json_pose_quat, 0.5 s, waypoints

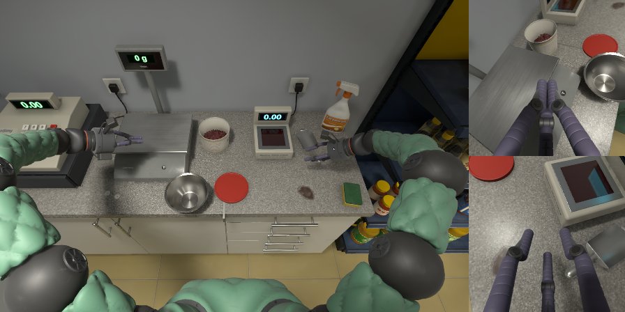R 622 -309 990, 26 67 -70, 90 10 43, 43. L 606 338 1111, 45 -72 -53, -74 -63 22, 2. Camera 49 0 1783, 59 0 -81, -1 -100 0
{"right": {"position": [0.622, -0.309, 0.990], "rotation": [0.109, -0.556, -0.734, -0.374], "gripper": 0.043}, "left": {"position": [0.606, 0.338, 1.111], "rotation": [0.288, 0.815, -0.319, 0.389], "gripper": 0.002}}

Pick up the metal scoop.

{"right": {"position": [0.677, -0.386, 0.946], "rotation": [0.036, -0.408, -0.877, -0.251]}, "left": {"gripper": 0.000}}
